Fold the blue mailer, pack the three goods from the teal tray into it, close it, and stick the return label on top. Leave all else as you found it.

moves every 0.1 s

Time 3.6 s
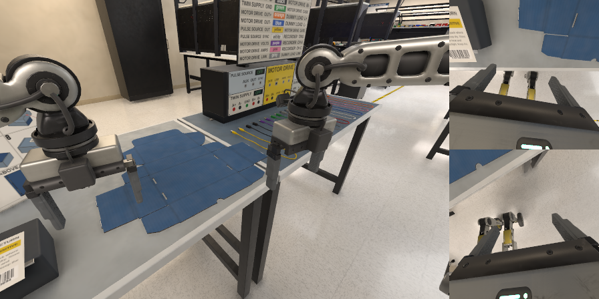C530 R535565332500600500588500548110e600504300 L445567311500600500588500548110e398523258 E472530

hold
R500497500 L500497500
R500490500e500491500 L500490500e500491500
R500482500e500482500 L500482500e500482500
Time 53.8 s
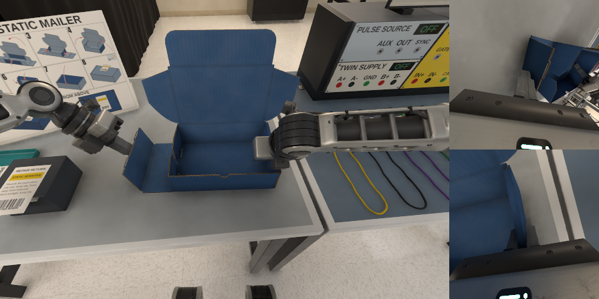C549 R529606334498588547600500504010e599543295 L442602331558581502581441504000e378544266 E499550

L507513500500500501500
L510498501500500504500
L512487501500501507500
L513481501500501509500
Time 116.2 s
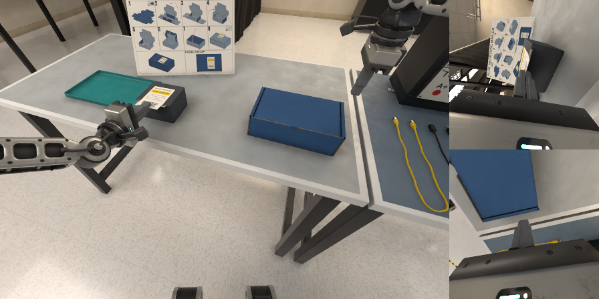C549 R588576365500600500534500594000e598514294 L441590371530512595496599489000e385541277 E499550

L488482458e476486466
L492470451e475481461
L507466461
L530476479
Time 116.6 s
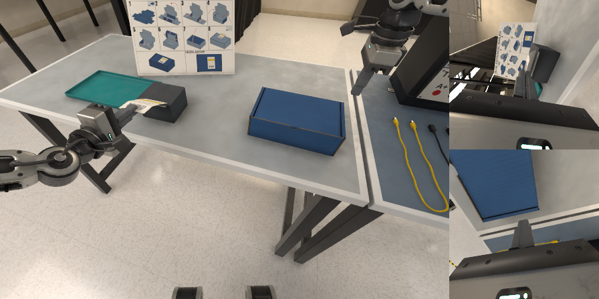C549 R588576365500600500534500594000e599514294 L441578353529512595496599488000e376535264 E499550

L550488494499501500500
R500500501 L560495501e528500548
L560498503499501501500
L560498503499501501500
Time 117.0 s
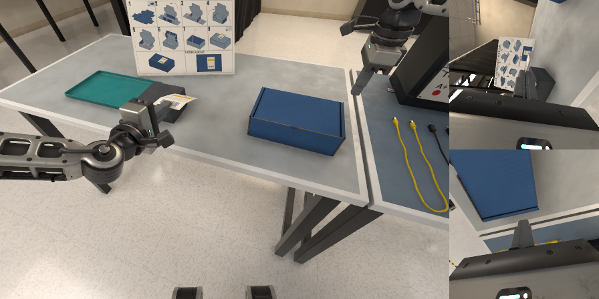C549 R588576365500600500535500594000e598514294 L466576354531514594495599487000e386535281 E499550

L559498503e544506543
L559498503499500500500e547506539
L559498503498500500500e550506534
L559498503498501501500e551507528
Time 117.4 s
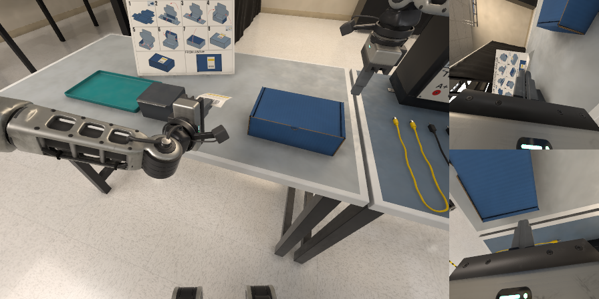C549 R588576365500600500535500594000e598514294 L492575355531516594495599484000e406538298 E499550

L560497503e553505524
L560498503499501500500e553506519
L559498503e554505514
L559498503499501500500e554505509
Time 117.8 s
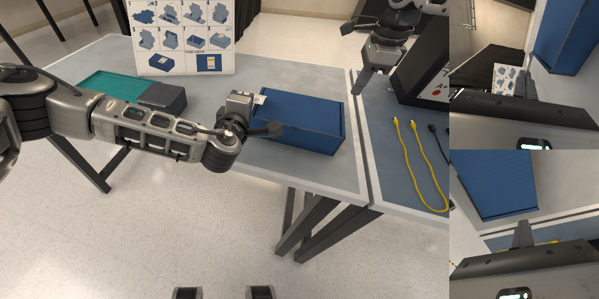C549 R588576365500600500535500594000e598514294 L518575357532518593494598483000e430541306 E499550

L559498503499501501500e555504505
L559499503498501501500e555503501
Re499497500 L559498503e555504496
L559497503499501500500e555504491
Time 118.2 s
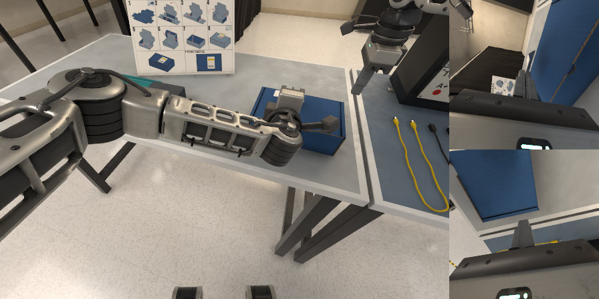C549 R588576365500600500535500594000e598513294 L544574358533520592493598481000e454542307 E499550

L555498502499501500500e552503487
L534499502
L511499501
hold
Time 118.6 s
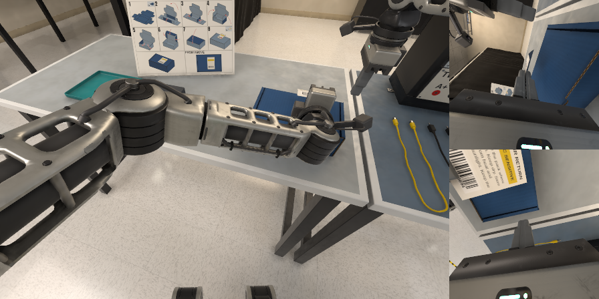C549 R588576365500600500534500594000e598513294 L556574359533521592493598480000e469544303 E499550

hold
hold
hold
R487503506 L500510499
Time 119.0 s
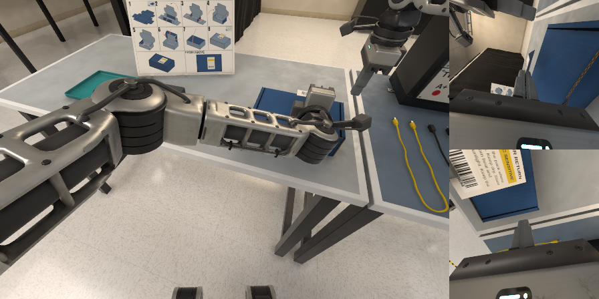C549 R587576366500600500535500594000e598513294 L556574359533520592493598481000e468544303 E499550

R473507512 L500520497
R467508515 L499523496
R468508514 L498520495
R469509513 L499517495
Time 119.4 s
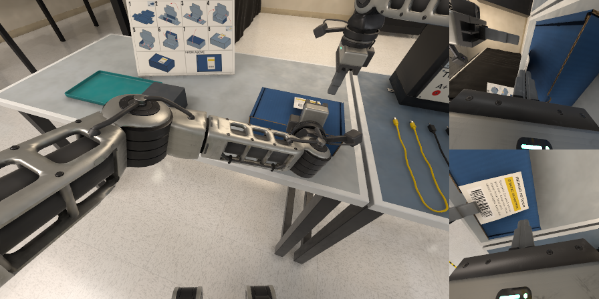C549 R573580372500600500534500594000e589516301 L556583357533520592493598481000e469549301 E499550

R470511513 L498514496
R473517512 L499510498
R477522509e477512511 L499506499
R487520505
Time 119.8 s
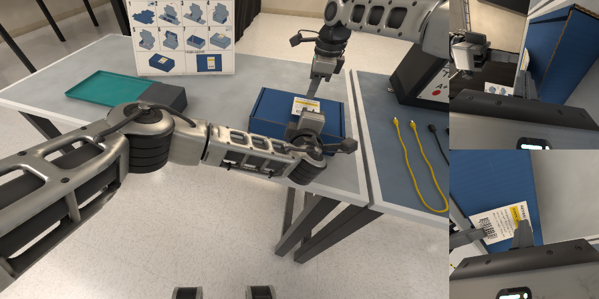C549 R563587376500600500534500594000e578521306 L555587356533520592493598481000e469551300 E499550

R496514502
R500509501
R500506500
R500504500
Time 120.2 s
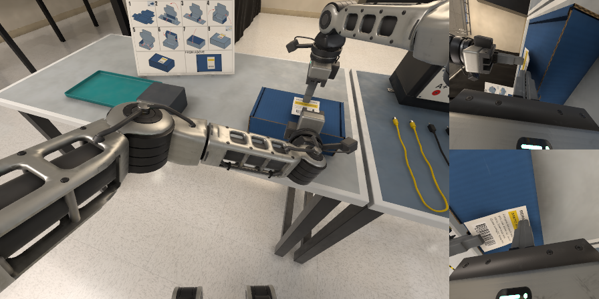C549 R562590376500600500535500594000e577523307 L555587356533520592493598481000e469551301 E499550

hold
hold
L500500500500500500510
L500500500500500500509
hold
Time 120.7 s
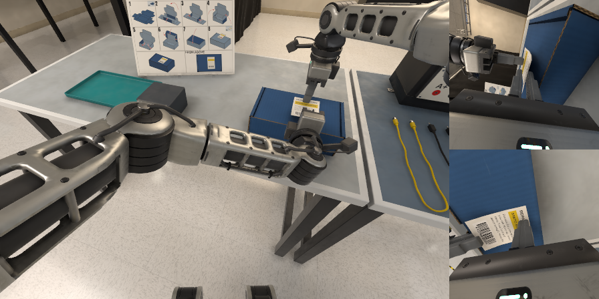C549 R562590376500600500535500594000e577523307 L555586356534520592493598481008e469551301 E499550

hold
L497499493
L493496481e492496504
R499501498500499500510 L481491480498500501503e481491509
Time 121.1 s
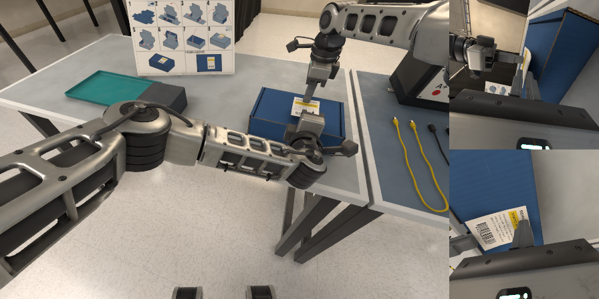C549 R562590376500600500535500594000e577523307 L554586354533520592493598481008e467551302 E499550

R499496496 L464487491495500502500e464486514
R496495487499500500524 L453485505490499504515e454480515
R490497473 L453486513484499506500e452473512
R489502469 L455487516479500508512e453469508
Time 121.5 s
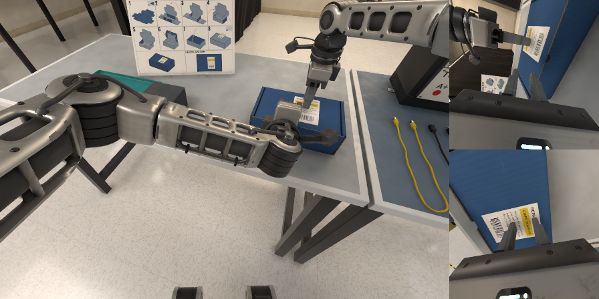C549 R560589370500600500534500594033e583518304 L536580352531535588488593467023e450543307 E499550

R494507481 L454487518476500508500e455467504
R498508495 L452487518475500509512e460465501
R500505500 L452487518475500509500
L452487518475500509513
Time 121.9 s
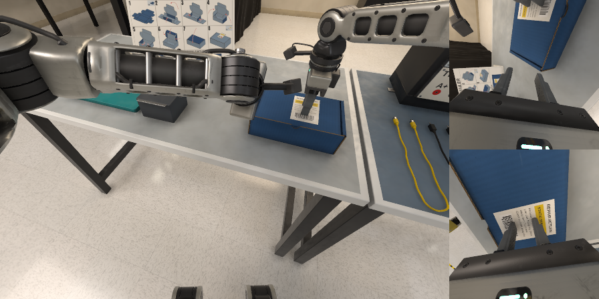C549 R558590366500600500534499594033e587517302 L516573360524568569477574436047e432528308 E499550

L452487519475500509500
L460489514479500507500
L479494507488500503500
R500502499
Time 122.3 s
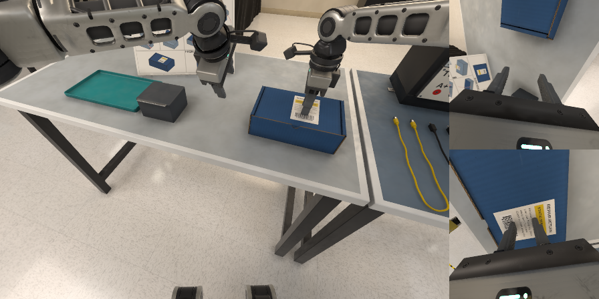C549 R558590366500600500534500594033e587517302 L500569365518586548471551419060e426522306 E499550

R500497499 L501502500500500501500
R498494495 L501501500
R495495487
R494501483e510492493
